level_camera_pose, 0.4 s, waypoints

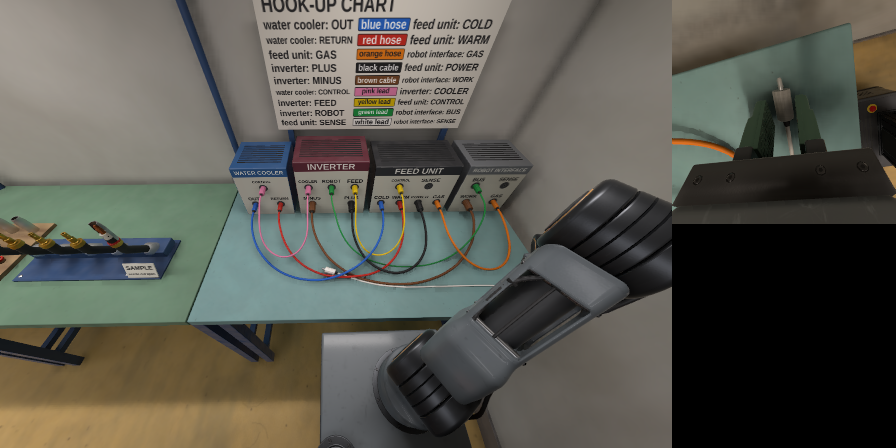R 573 601 283, 40 92 -1, -6 1 -100, 25. Base. Camera 628, 0 76 65, 100 0 0
R643650321540592499494501400025 B500500500

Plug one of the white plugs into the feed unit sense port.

R643652321540592499495501400025
